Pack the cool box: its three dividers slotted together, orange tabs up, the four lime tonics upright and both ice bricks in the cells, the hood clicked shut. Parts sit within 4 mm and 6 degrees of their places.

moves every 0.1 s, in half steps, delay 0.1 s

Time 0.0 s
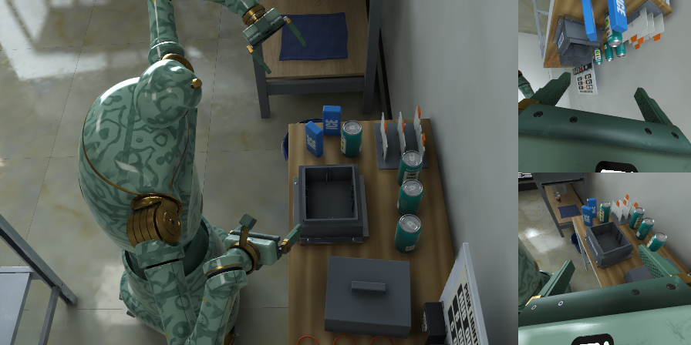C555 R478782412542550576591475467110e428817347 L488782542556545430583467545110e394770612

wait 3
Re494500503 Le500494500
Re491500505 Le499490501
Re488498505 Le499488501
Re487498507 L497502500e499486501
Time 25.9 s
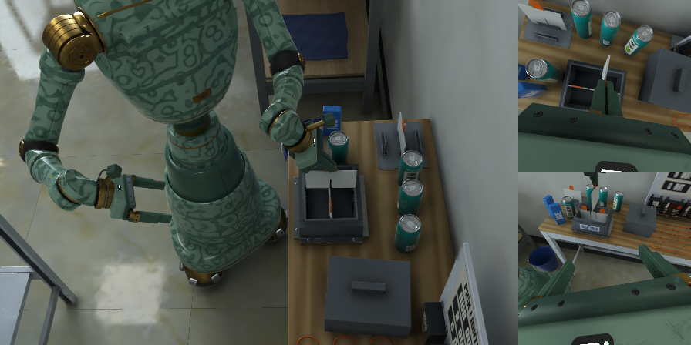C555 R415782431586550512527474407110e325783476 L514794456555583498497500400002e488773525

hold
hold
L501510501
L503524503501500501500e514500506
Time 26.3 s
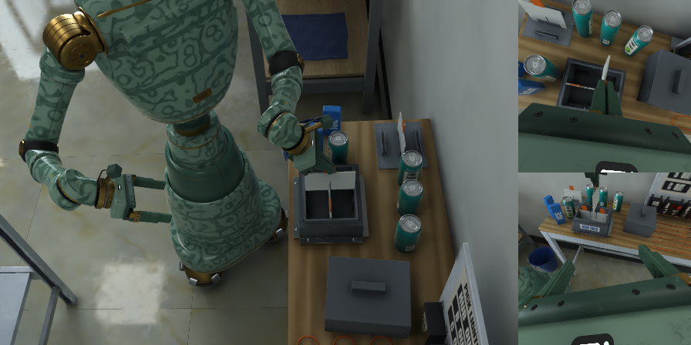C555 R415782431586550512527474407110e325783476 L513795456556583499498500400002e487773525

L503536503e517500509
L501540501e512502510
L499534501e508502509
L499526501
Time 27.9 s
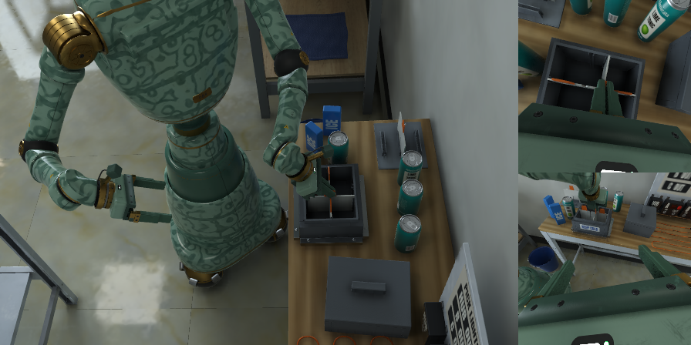C555 R415782431586550512527474407110e325783476 L514823456555583499498500400002e490774529

hold
L500502500500500500511
hold
hold
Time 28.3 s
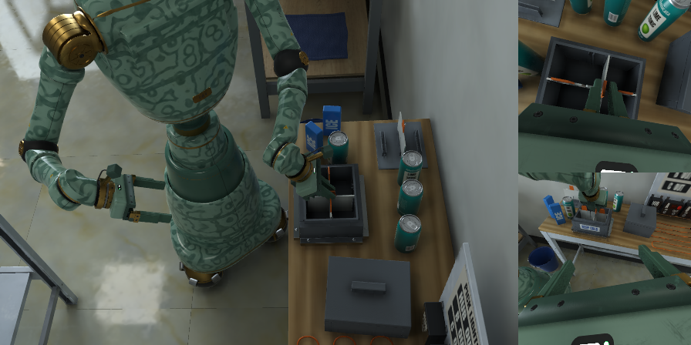C555 R415782431586550512527474407110e325783476 L514823456556583499498500400013e490774529

hold
L499494501
L499488501
L497476503e507496499
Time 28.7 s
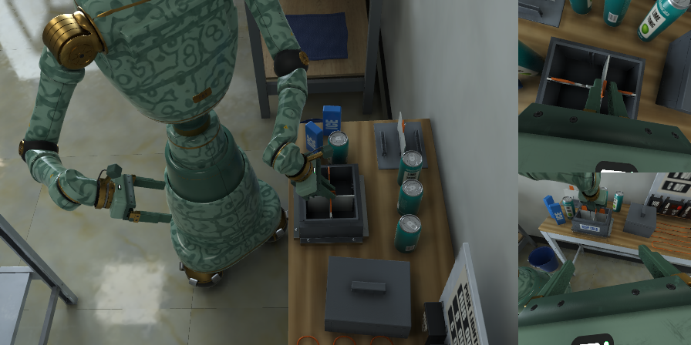C555 R415782431586550512527474407110e325783476 L513822456556583499497500400013e490775529

L496460501
L503456506501504501500
L515464519503512506500
L534478539505526509500
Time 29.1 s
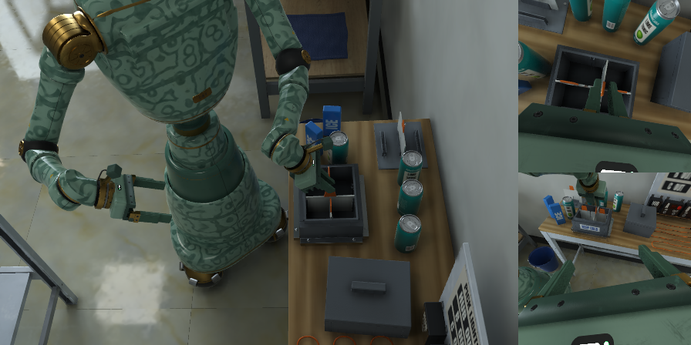C555 R415782431586550512527474407110e325783476 L513815457554584498495501400013e492774529

L555494559505540512500
L567504572505550512513e592504605
L568506576505554512500e594490615
L565508576504554510500e582480618
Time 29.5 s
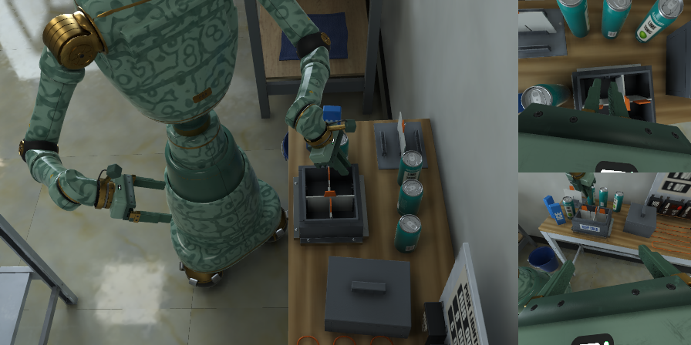C555 R415782431586550512527474407110e325783476 L525813470545588485464502407026e506777546

L564506574501554510500
L564506574498554507500
L567504575498554504500
L567504575497554503500
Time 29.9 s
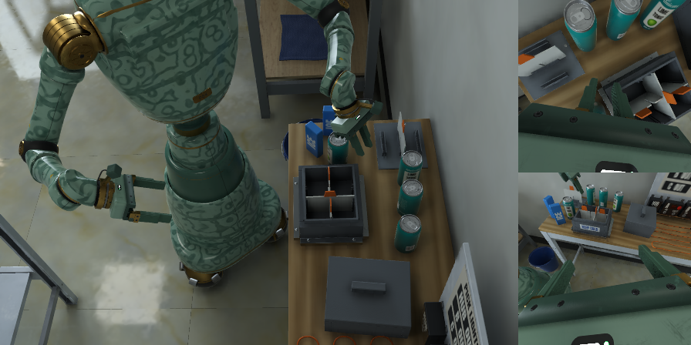C555 R415782431586550512527474407110e325783476 L539815486531590470430500429026e521771572

L565504573494554503500
L564502574492554500500
L564502574490554498500
L562502573489552497500
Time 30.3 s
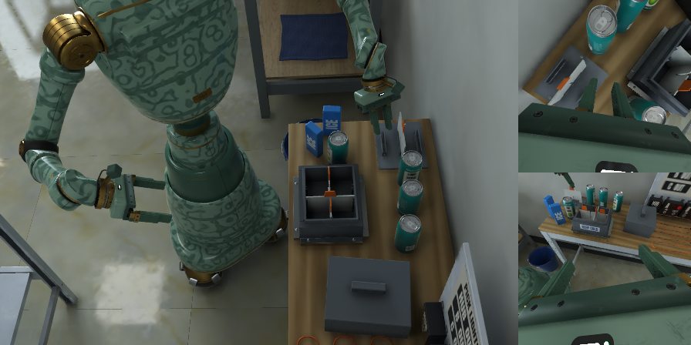C555 R415782431586550512527474407110e325783476 L553815502515589456407497463026e527760594

L561502569486550494500
L552500558486542494500
L538498544490530495500
L522498526494518497500
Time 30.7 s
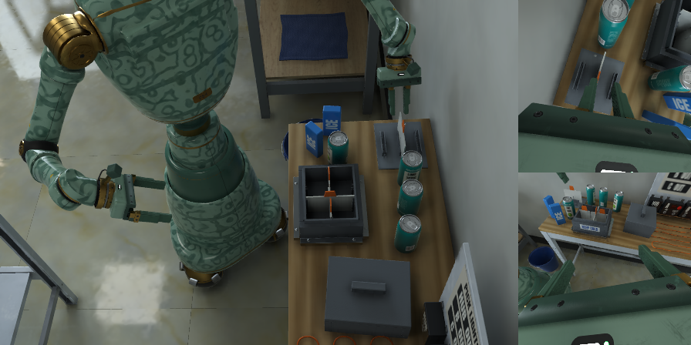C555 R415782431586550512527474407110e325783476 L565815516502584445400499495026e528752606

L508500509497508497500
L501500501
hold
hold
L500510489
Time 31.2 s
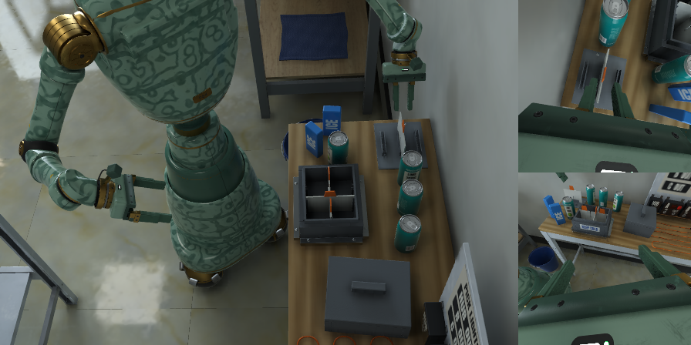C555 R415782431586550512527474407110e325783476 L567815518500582443400501501026e528751607

L501522477
L500532470
L500534470
L499530476500500500500
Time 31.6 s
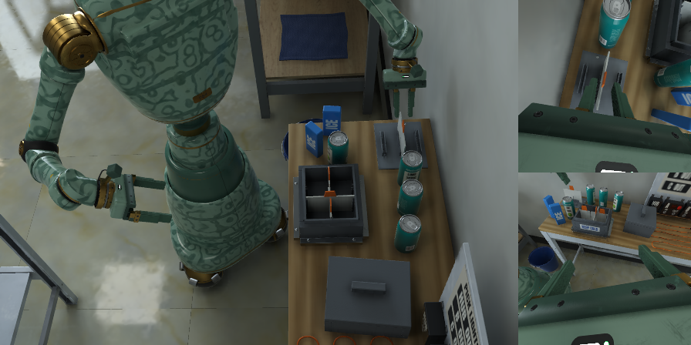C555 R415782431586550512527474407110e325783476 L567820514500582443400500501026e527756603

L501522483
L500512492
L500504497
hold
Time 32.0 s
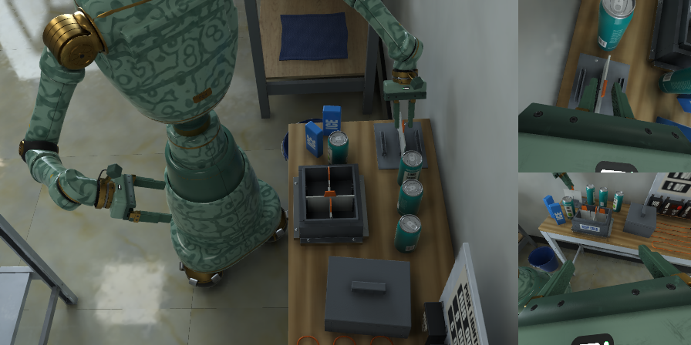C555 R415782431586550512527474407110e325783476 L567825510499583444400500501026e526760598

hold
L500498500500500500474
hold
L500500500
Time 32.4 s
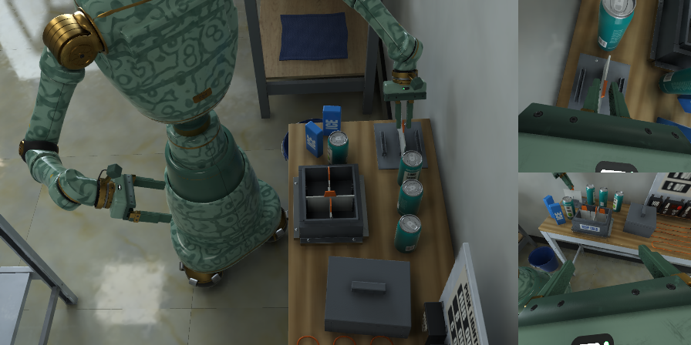C555 R415782431586550512527474407110e325783476 L567825510499583444400500501002e526760597

hold
hold
hold
L500484500
L500466500
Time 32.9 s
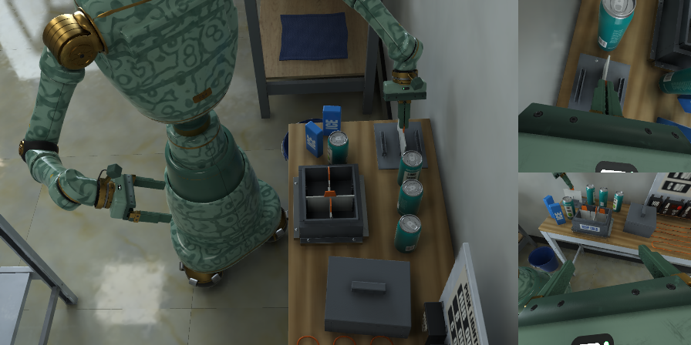C555 R415782431586550512527474407110e325783476 L567825510499583444400500501002e526761597

L497448497
L492438494500498500500
L482444487504488502500
L473456476507476504500
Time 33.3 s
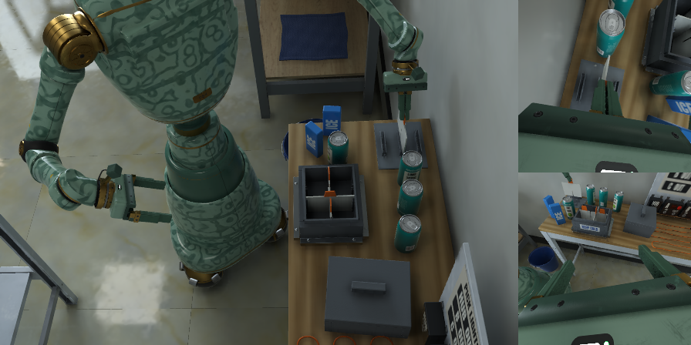C555 R415782431586550512527474407110e325783476 L566812508501583445400500497002e529754600

L460462466510464505500
L449460457513458505500
L445460453510456505500
L445460453510454505500
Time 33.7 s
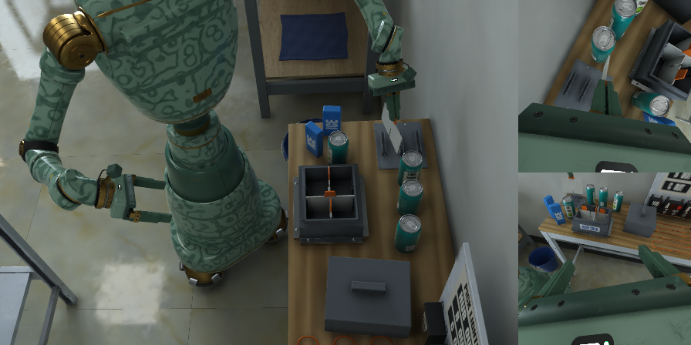C555 R415782431586550512527474407110e325783476 L555804500514587453405498468002e531753595

L446464454508452503500
L446470454507452502500
L445474453506452500500
L444478454504452499500
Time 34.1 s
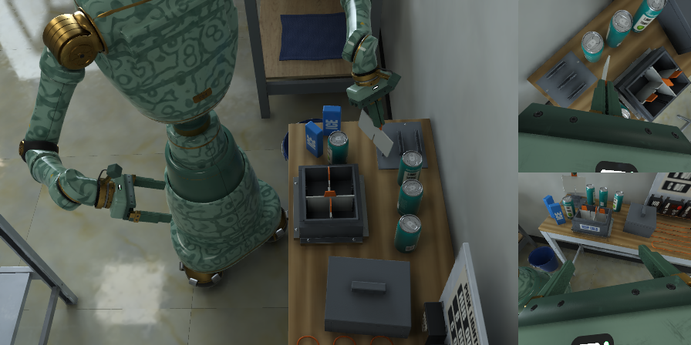C555 R415782431586550512527474407110e325783476 L545798491525590464420499440002e531756585

L444482454503454497500
L445488456502454496500
L446492454500452494500
L445496456499452493500
